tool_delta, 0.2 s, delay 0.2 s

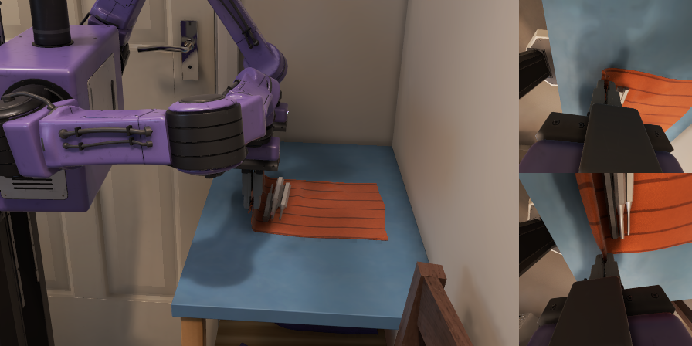R -5 538 1069, 0 100 0, 100 0 -10, 7. L 19 537 1273, 0 100 0, 99 0 -11, 8. Base. Camera 1377, 1 41 91, 100 -2 0

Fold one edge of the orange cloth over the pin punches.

R500554516500500500501 L501554517500500500501 B500500500
